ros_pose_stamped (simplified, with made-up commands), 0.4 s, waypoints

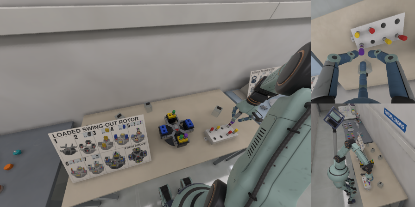R 279 -398 146, 0 1 -100, 72 70 1, 27, tips 0 -21 146, 19 11 146, -19 11 146. Base. Camera 51 188 683, 66 -18 -73, -27 -96 0
pose: {position: {x: 0.2787, y: -0.3982, z: 0.1460}, orientation: {x: -0.389, y: -0.921, z: -0.005, w: 0.000}}
gripper: {position: 0.0273}
thumb: {thumb_x: 0.0000, thumb_y: -0.0212, thumb_z: 0.1460}
index: {index_x: 0.0188, index_y: 0.0113, index_z: 0.1461}
middle: {middle_x: -0.0190, middle_y: 0.0107, middle_z: 0.1464}
base: {forward: 0.0000, left: 0.0000, turn_left: 0.000}

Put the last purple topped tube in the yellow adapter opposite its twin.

pose: {position: {x: 0.2772, y: -0.4032, z: 0.1362}, orientation: {x: -0.389, y: -0.921, z: -0.001, w: -0.001}}
thumb: {thumb_x: 0.0000, thumb_y: -0.0215, thumb_z: 0.1460}
index: {index_x: 0.0188, index_y: 0.0114, index_z: 0.1460}
middle: {middle_x: -0.0191, middle_y: 0.0107, middle_z: 0.1463}
base: {forward: 0.0000, left: 0.0001, turn_left: 0.000}
